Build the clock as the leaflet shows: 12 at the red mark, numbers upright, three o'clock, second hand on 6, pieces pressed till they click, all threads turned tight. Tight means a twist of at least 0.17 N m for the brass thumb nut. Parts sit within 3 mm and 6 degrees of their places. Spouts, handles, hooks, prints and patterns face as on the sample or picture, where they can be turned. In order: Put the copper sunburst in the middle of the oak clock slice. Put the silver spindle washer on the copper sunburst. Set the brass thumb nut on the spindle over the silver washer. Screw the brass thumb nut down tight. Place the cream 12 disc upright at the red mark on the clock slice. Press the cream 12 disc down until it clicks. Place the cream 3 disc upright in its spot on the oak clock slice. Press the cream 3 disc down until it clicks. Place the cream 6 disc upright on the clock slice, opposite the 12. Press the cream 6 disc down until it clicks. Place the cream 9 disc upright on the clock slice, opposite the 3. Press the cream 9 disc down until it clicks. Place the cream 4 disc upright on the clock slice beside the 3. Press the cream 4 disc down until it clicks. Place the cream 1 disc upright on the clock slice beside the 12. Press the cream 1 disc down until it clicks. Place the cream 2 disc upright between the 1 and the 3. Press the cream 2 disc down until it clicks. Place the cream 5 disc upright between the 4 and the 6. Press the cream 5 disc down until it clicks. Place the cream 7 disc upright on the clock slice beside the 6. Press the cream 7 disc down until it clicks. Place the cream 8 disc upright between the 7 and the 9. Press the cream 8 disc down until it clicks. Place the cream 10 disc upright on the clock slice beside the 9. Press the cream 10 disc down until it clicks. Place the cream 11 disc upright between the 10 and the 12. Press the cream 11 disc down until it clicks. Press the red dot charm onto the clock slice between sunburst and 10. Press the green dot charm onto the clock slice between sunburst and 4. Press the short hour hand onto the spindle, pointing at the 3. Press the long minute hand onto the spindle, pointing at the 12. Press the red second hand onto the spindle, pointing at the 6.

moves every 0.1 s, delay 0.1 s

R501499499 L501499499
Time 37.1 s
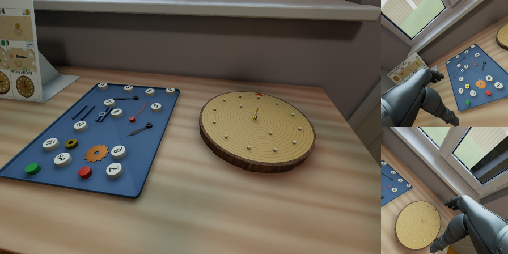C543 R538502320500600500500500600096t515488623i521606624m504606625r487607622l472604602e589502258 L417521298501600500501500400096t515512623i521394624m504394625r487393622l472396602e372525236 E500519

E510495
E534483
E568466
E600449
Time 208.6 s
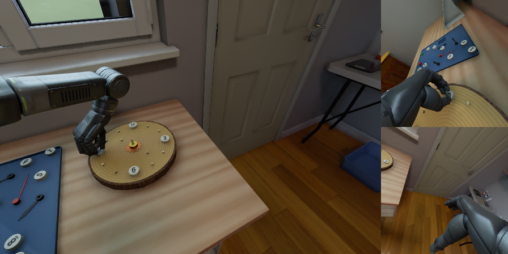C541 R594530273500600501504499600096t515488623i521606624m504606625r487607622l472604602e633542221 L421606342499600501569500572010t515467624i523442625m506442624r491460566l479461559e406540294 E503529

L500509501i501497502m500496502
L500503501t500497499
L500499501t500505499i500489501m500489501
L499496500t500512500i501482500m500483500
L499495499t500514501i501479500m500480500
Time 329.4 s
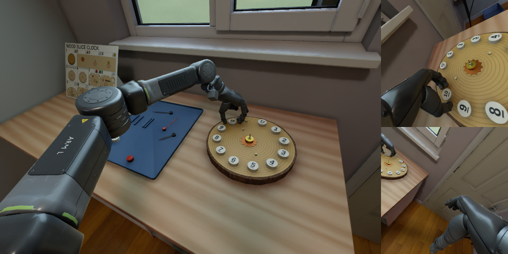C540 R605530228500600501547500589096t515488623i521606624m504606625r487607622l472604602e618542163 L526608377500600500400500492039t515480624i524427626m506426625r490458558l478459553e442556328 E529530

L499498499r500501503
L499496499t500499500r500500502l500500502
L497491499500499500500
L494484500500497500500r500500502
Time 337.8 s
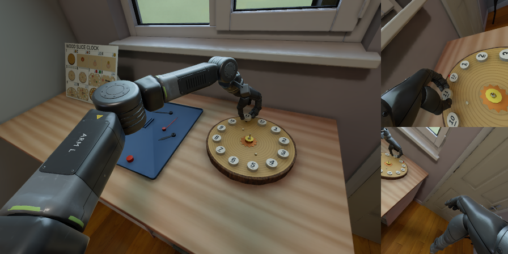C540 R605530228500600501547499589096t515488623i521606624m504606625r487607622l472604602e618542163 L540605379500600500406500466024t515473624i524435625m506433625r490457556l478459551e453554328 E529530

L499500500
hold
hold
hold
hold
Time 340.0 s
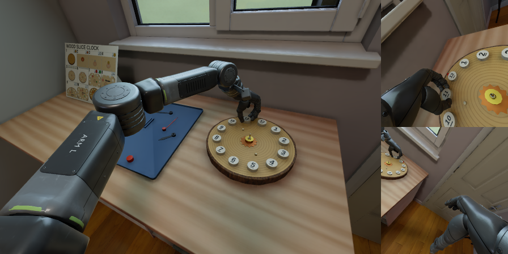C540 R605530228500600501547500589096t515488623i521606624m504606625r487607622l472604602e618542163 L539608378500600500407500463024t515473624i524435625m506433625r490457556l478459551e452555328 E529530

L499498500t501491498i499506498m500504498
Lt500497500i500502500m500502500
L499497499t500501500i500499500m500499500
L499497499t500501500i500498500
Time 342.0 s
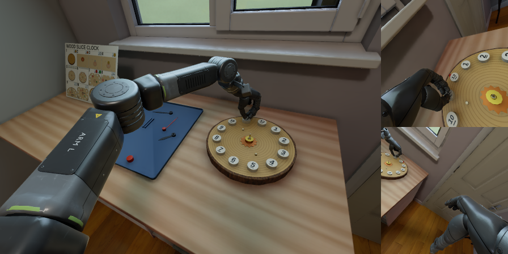C540 R605530228500600501547500589096t515488623i521606624m504606625r487607622l472604602e618542163 L539605379500600500407500463000t516458622i523446624m506445623r490460563l479461557e453553328 E529530

L499506499i501495502r500500502
L498507499i501494502m501496502l500500502
L499510500t499507502i501494502r500500502l500500501
L499511500t499507502i501494502m500498502
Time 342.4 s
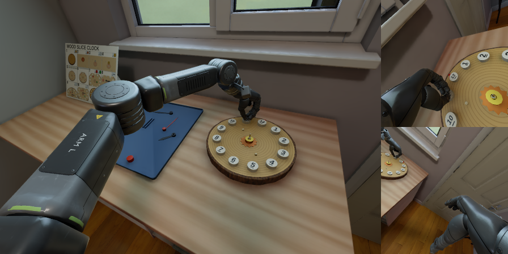C540 R605530228500600501547499589096t515488623i521606624m504606625r487607622l472604602e618542163 L540606379500600500407500463002t516461623i523445624m506442624r490460565l479461559e453554328 E529530

L498512500t499508502i501493502r500500501
Lt499508503m500497502
Lt499509503i501493503m500496502
Lt499510503i501492503
Lm501496502
L498510500t499511503i502492502
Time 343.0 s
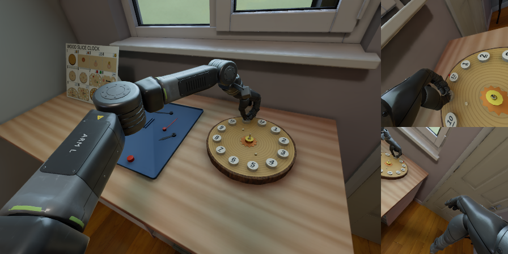C540 R605530228500600501547499588096t515488623i521606624m504606625r487607622l472604602e618542164 L540606380501600500407501463004t515462624i523443625m506442625r490460566l478461559e453554329 E529530

L498504500t498512503i502491502m501496502
L498499500t498518502i502486501m500491501
L497496499t499524500i500486499m500484500
L497494499m500479500
L498494499t501504499i499496499m500486499
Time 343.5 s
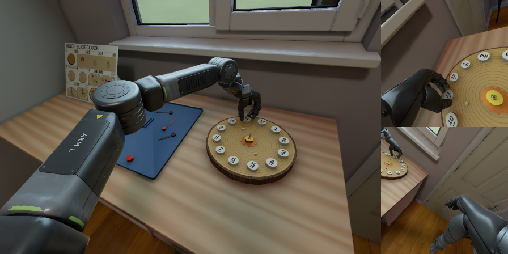C540 R605530228500600500547500589096t515488623i521606624m504606625r487607622l472604602e618542163 L539606379500600499407499463030t514478626i525431626m507434626r490460566l478461559e453554328 E529530

L499495499t501497499m500498499
Lt501495500m500505500
hold
L499499500
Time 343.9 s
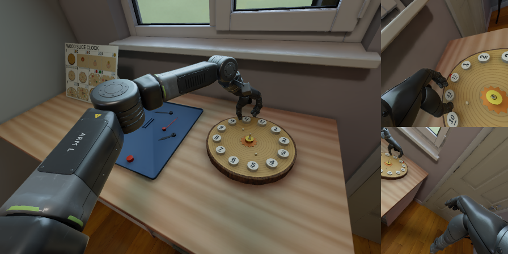C540 R605530228500600501547499589096t515488623i521606624m504606625r487607622l472604602e618542163 L539604379500600500407500463041t515481624i524426625m507424625r490460566l478461559e452553328 E529530

Lt500499500
hold
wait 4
L498497499501499500500t500499500i500501500m500501500
L497495499t500495499i500502500m500503499r500500499
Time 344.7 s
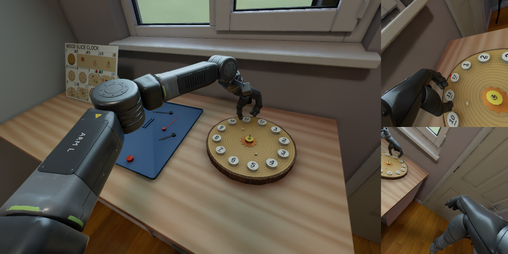C540 R605530228500600501547500589096t515488623i521606624m504606625r487607622l472604602e618542163 L539604379500600500407500462038t515480625i524427625m507427626r490460566l478461559e452553328 E529530

L490491497501496499500t500497500m500503500r499500500
L480488494500491500500m500502500r499500500e476485500
L466486490500485500500t500494499i500503499m500503499r500500499l501500499e461478498
L454487486500479500500t500499500i500501500m500501500r501500500l501500500e451474494
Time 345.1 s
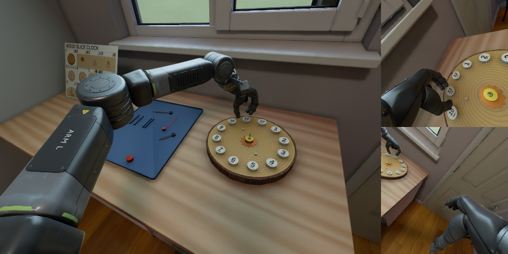C541 R605530228500600500547500589096t515488623i521606624m504606625r487607622l472604602e618542163 L534600377500600501411500454033t515477624i524428625m507429625r489460566l478461559e447549328 E529530

L443490483500474500500t500495499i500503500m500503499r501500499l500500499
L437492480499471499500t500502501i500500501m500500501r500500501l500500501
L435495479499470500500t500502500i500501500
L434497480499469500500
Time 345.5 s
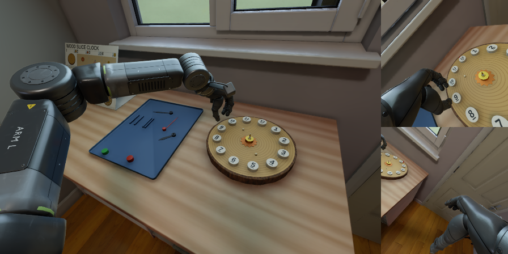C540 R605530228500600501547500589096t515488623i521606624m504606625r487607622l472604602e618542163 L508597369500600501438501422029t515474624i524430625m507431625r490460566l479461559e419539322 E529530

L434498480499469500500
L433500480499468501500e454502477
L433501479500468501500
L434502480500469501500
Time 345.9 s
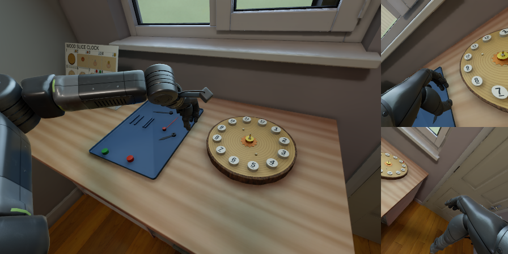C540 R605530228500600501547500589096t515488623i521606624m504606625r487607622l472604602e618542163 L485596362501600501472501404030t515476624i524431625m507431626r490460566l479461560e404540315 E529530

L433504480499469501500
L433506480499469501500
L434509480499469501500
L436512481499470501500
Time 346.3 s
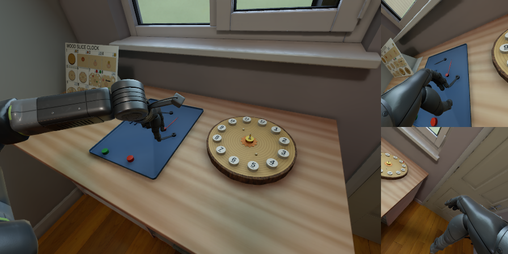C540 R605530228500600501547500589096t515488623i521606624m504606625r487607622l472604602e618542163 L455599352501600501520501402030t515476624i524431625m507431626r490460566l479461560e384549301 E529530

L441515482499472501500
L450518485499476501500
L465521490499483502500
L479520494499490502500
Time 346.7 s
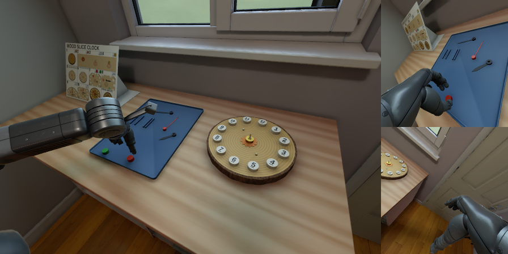C540 R605530228500600501547499589096t515488623i521606624m504606625r487607622l472604602e618542163 L436605346501600501550501413030t515476624i524431625m507431626r490460566l479461560e377557292 E529530

L491514498499496501500
L497507500
L500503500
hold
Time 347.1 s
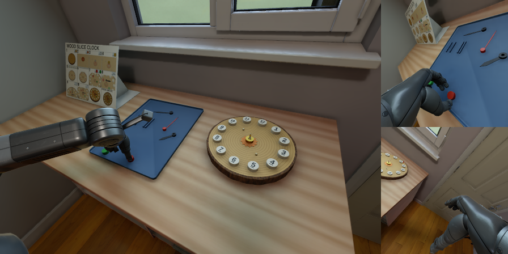C540 R605530228500600501547499589096t515488623i521606624m504606625r487607622l472604602e618542163 L432610345500600500554500416030t515476624i524431625m507431626r490460566l479461560e375559289 E529530

hold
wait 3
L501500501
hold
hold
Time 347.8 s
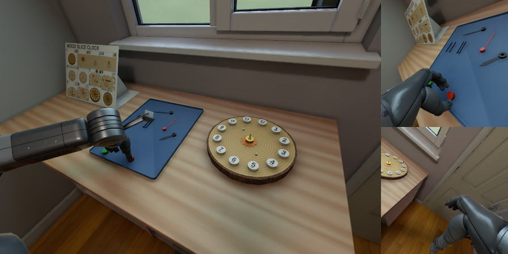C540 R605530228500600501547499589096t515488623i521606624m504606625r487607622l472604602e618542163 L433611345499600500554500416030t515476624i524431625m507431626r490460566l479461560e376559289 E529530

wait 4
L500501500
L500503500
L500507500
L500509500500500499500t500498500i500502500m500504499
